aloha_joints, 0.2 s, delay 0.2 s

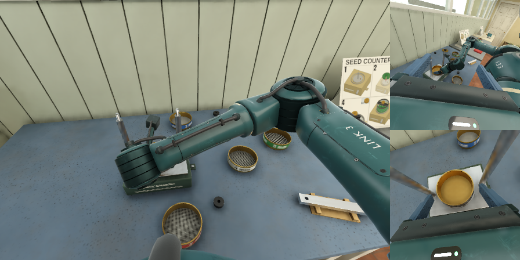R joints 90 4 -102 109 42 -92 -72, 455 56 110, 72 0 -70, 0 -100 0, 109. L joints 17 54 61 135 -48 87 1, 239 271 426, 50 -85 -16, -86 -50 -3, 110. Torso joints 398. Base. Head -8 40. Camera 114 -12 485, 76 -11 -64, -14 -99 0
[0.297, 0.935, 1.057, 2.352, -0.838, 1.526, 0.010, 1.00, 1.563, 0.077, -1.784, 1.894, 0.725, -1.610, -1.252, 0.99, 0.398, 0.000, 0.000, 0.000, -0.139, 0.700]

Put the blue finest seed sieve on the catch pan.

[0.297, 0.935, 1.057, 2.352, -0.838, 1.525, 0.010, 1.00, 1.667, 0.207, -1.663, 2.058, 0.850, -1.653, -1.321, 1.00, 0.398, 0.000, 0.000, 0.000, -0.138, 0.699]
